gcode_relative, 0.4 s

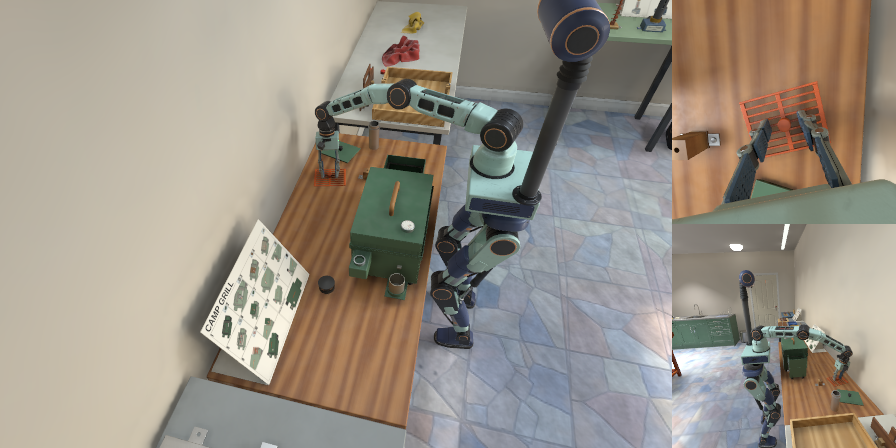R 666 -134 32, -6 19 -98, 97 23 -1, 48. Base. Camera 216 1275 1304, 20 -65 -74, -97 -25 -5

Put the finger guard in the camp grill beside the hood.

G91 G1 X0.0 Y0.0 Z0.0 A0.0 B0.0 C0.0 S8.1
